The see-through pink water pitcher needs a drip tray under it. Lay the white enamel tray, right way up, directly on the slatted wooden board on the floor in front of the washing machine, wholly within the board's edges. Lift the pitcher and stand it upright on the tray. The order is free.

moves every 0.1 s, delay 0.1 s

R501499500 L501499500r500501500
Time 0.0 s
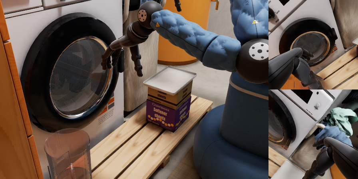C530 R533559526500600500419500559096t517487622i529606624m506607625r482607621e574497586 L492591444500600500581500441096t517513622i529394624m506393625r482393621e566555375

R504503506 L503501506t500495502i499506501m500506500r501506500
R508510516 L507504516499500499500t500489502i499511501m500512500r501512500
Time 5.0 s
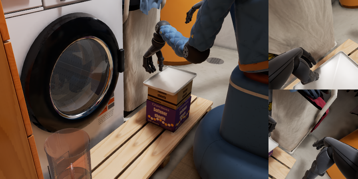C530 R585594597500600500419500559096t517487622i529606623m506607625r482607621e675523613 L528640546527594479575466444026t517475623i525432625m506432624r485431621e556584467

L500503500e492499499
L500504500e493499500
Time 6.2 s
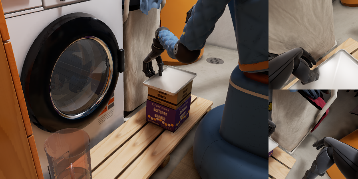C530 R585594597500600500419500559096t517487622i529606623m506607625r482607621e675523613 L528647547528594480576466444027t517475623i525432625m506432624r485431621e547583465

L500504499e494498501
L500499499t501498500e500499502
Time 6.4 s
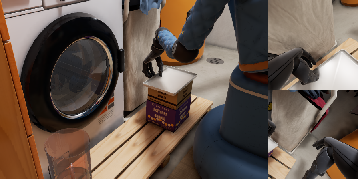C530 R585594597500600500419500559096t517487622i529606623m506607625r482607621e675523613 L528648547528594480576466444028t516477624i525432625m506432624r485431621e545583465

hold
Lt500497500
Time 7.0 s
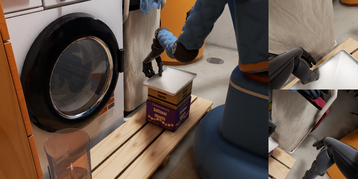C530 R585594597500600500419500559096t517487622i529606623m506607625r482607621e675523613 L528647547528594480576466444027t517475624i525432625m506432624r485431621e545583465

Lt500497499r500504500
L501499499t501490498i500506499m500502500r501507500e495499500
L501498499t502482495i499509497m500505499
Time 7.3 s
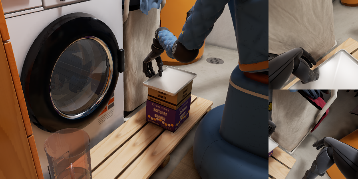C530 R585594597500600500419500559096t517487622i529606623m506607625r482607621e675523613 L528647547528594480576466444025t517474624i525434625m506432624r486434621e545583465

L500497499t503475492i499512496m500507498
L499497499t502478492i499510497m500506498r500502500
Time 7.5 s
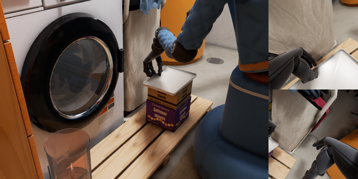C530 R585594597500600500419500559096t517487622i529606623m506607625r482607621e675523613 L528647547528594480576466444010t518465622i525440623m506435624r486438621e544583464

L499498499t502481492i499509497m500506498
L499498499t502485493i499510496
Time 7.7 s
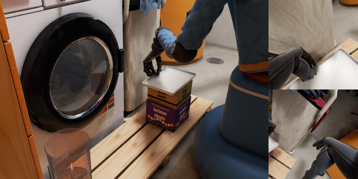C530 R585594597500600500419500559096t517487622i529606623m506607625r482607621e675523613 L528646547528594480576466444001t518458620i525442623m506439622r486439621e544583464

Lt502483493i499513496m500505499r500503500
L500496499i499514495
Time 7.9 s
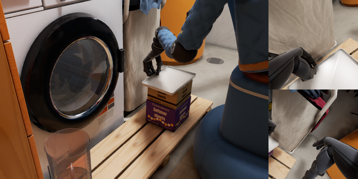C530 R585594597500600500419500559096t517487622i529606623m506607625r482607621e675523613 L528646547528594480576466444000t518458620i525442622m506440622r486439621e544583464

L500493499t502482492m500505499r500503500
L501488499t503480491i499515494m500506498r500505498
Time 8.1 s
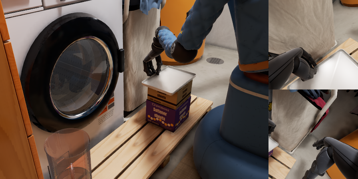C530 R585594597500600500419500559096t517487622i529606623m506607625r482607621e675523613 L528646546528594480576466444000t517458620i524443623m506441623r486440622e544583464

L502485499r500506498
L502485498
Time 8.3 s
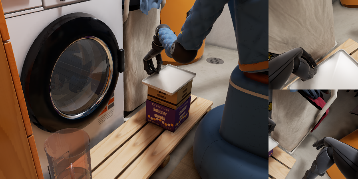C530 R585594597500600500419500559096t517487622i529606623m506607625r482607621e675523613 L528643546527594480576466444000t517459621i524443623m506442623r486442621e544583464

L502486498t504478489r500503499
L502491499
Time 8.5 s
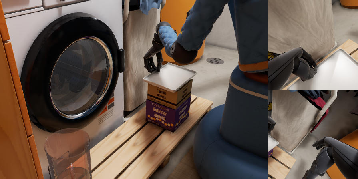C530 R585594597500600500419500559096t517487622i529606623m506607625r482607621e675523613 L529640546527594480576466444000t517459621i524443623m506442623r487443621e544583463

L502496499
L501498499
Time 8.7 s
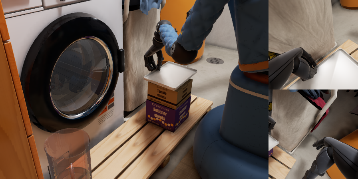C530 R585594597500600500419500559096t517487622i529606623m506607625r482607621e675523613 L529639546527594480576466444000t518459621i524443623m506442623r487443621e544583463

hold
hold
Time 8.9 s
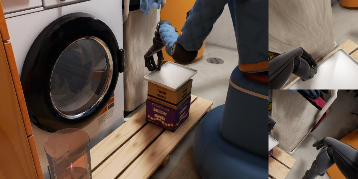C530 R585594597500600500419500559096t517487622i529606623m506607625r482607621e675523613 L529639546527594480576466444000t518459621i524443623m506442623r487443621e544583463

L497498494
L493498485500501500500
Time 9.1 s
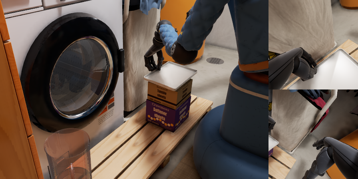C530 R585594597500600500419500559096t517487622i529606623m506607625r482607621e675523613 L529639545527594480576466444000t518459621i524443623m506442623r487443621e544583463

L489498474
L485497467500501499500
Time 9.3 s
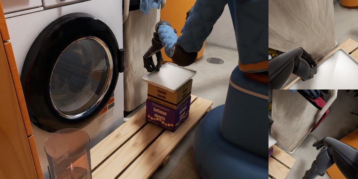C530 R585594597500600500419500559096t517487622i529606623m506607625r482607621e675523613 L527638541527594480575467443000t518459621i524443623m506442623r487443621e543584460

L483497462500501499500i499516494r500502500e487502464
L481497458500501499500e486499460
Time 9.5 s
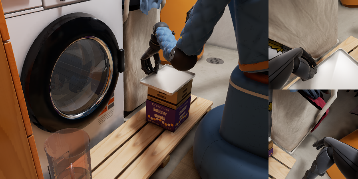C530 R585594597500600500419500559096t517487622i529606623m506607625r482607621e675523613 L523638533527594480575467443000t518459621i524443623m506442623r487443621e542585452

L481498456500502499500
L480497455
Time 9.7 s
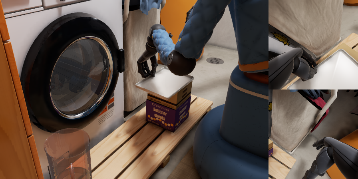C530 R585594597500600500419500559096t517487622i529606623m506607625r482607621e675523613 L519638524527594480574466442000t518459621i524443624m506442623r487443621e538585443

L480497455500501500500
L480497456501502500500
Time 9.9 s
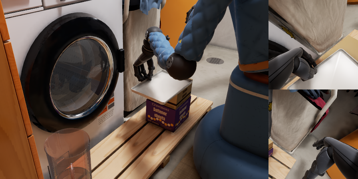C530 R585594597500600500419500559096t517487622i529606623m506607625r482607621e675523613 L515637514527594481574467441000t518459621i524444624m506442623r487443621e537584434

L480501457501502499500
L480505457500501499500
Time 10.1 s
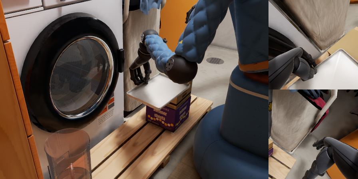C530 R585594597500600500419500559096t517487622i529606623m506607625r482607621e675523613 L510637504527595481573467439000t518459621i524444624m506442623r487443621e535582424

L483517463500501500500
L488531472501501501500e500493482
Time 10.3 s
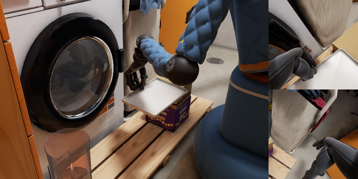C530 R585594597500600500419500559096t517487622i529606623m506607625r482607621e675523613 L506639495527595481572467439000t518459621i524444624m506442623r487443621e534579415

L494540483
L498545494501500501500
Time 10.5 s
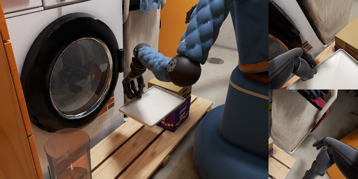C530 R585594597500600500419500559096t517487622i529606623m506607625r482607621e675523613 L504648489526595482572469438000t518459621i524444624m506443623r487443621e534577411

L502547500501500501500
L502546500t504477489i499516492m500505498r500503499
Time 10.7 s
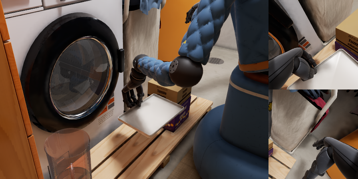C530 R585594597500600500419500559096t517487622i529606623m506607625r482607621e675523613 L504659489525595483572469438000t518459621i524444624m506443623r487443621e536578412

L501546501501500502500
L501546501
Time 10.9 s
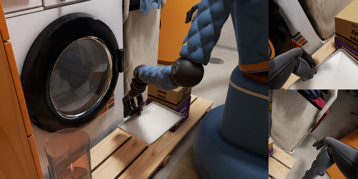C530 R585594597500600500419500559096t517487622i529606623m506607625r482607621e675523613 L504669489525595483572470438000t518459621i524444623m506443623r487443621e538581416

L501543501501500501500
L501539501501500501500
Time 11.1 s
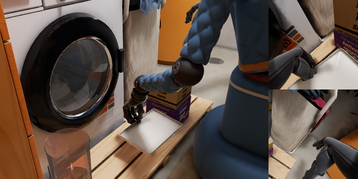C530 R585594597500600500419500559096t517487622i529606623m506607625r482607621e675523613 L504680489524596484572471437000t518459621i524444623m506443623r487443621e540583422

L501533501501500502500
L501526501
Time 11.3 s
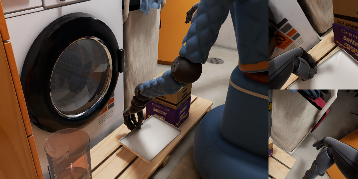C530 R585594597500600500419500559096t517487622i529606623m506607625r482607621e675523613 L504689489523596485572473437000t518459621i524444623m506443623r487443621e540584429

L501518500
L500511500
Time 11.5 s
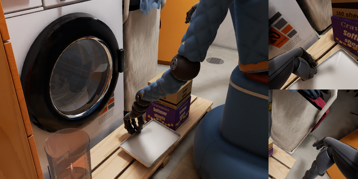C530 R585594597500600500419500559096t517487622i529606623m506607625r482607621e675523613 L504695490522596485573473437000t518459621i524444623m506443623r487443621e540585435

L500504499
L501500499500500500500
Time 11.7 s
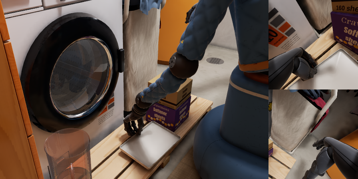C530 R585594597500600500419500559096t517487622i529606623m506607625r482607621e675523613 L504697490522596485573474437000t518459621i524444623m506443623r487443621e540585439

hold
hold
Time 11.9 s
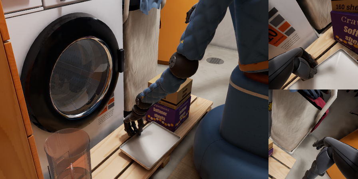C530 R585594597500600500419500559096t517487622i529606623m506607625r482607621e675523613 L504697490522596485573474437000t518459621i524444623m506443623r487443621e540585440

hold
hold
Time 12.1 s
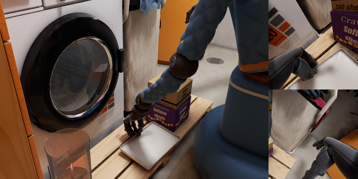C530 R585594597500600500419500559096t517487622i529606623m506607625r482607621e675523613 L504697490522596485573474437000t518459621i524444623m506443623r487443621e540585440

hold
L501498501
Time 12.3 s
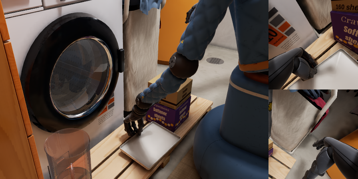C530 R585594597500600500419500559096t517487622i529606623m506607625r482607621e675523613 L504697490522596485573474437000t518459621i524444623m506443623r487443621e540585440

hold
hold
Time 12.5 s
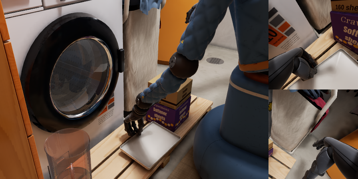C530 R585594597500600500419500559096t517487622i529606623m506607625r482607621e675523613 L505697490522596485573474437000t518459621i524444623m506443623r487443621e540585440

hold
L500499500501499501500
L499501500501499502500
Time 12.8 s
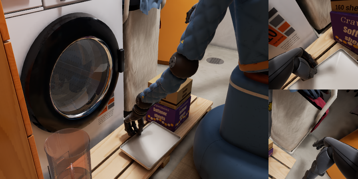C530 R585594597500600500419500559096t517487622i529606623m506607625r482607621e675523613 L505697490522596485573474437000t518459621i524444623m506443623r487443621e540585440

L500502499501499502500
L499502500502499503500
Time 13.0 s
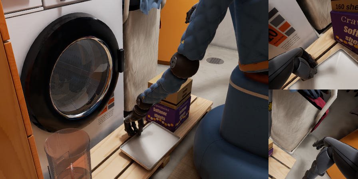C530 R585594597500600500419500559096t517487622i529606623m506607625r482607621e675523613 L504698490520597486574476437000t518459621i524444623m506443623r487443621e541585441

L500503500502499503500
L500503500501498502500
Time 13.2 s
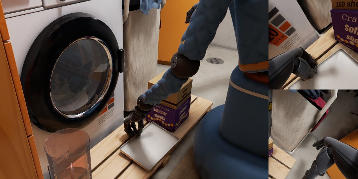C530 R585594597500600500419500559096t517487622i529606623m506607625r482607621e675523613 L504699490518598488575478437000t518459621i524444623m506443623r487443621e541586441

L499503500501498502500
L500503499502499503500
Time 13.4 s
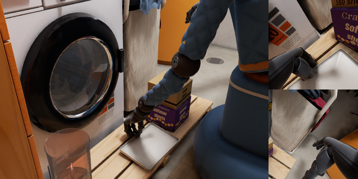C530 R585594597500600500419500559096t517487622i529606623m506607625r482607621e675523613 L503700490516598489576480438000t518458621i524444623m506443623r487443621e542586443

L500502499502499503500t504477489i499517492m500505499r500502500
L500502500502498503500
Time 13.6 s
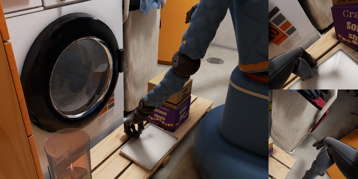C530 R585594597500600500419500559096t517487622i529606623m506607625r482607621e675523613 L503701490514599491577483438000t518458621i524444623m506443623r487443621e543586445

L500502501
L501502500t504476489i499518492r500503499
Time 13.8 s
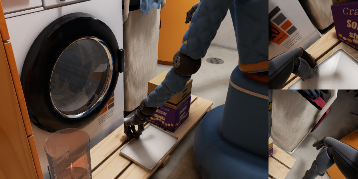C530 R585594597500600500419500559096t517487622i529606623m506607625r482607621e675523613 L503702490512599493578486439000t518458621i524444623m506443624r487443622e544586447

L500501499
L500501499
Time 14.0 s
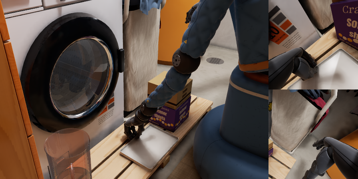C530 R585594597500600500419500559096t517487622i529606623m506607625r482607621e675523613 L503703490512599493578486440000t518458621i524444623m506443624r487443622e543586450

L497500499500500501500i498520491m500507497r500504499
L499499499
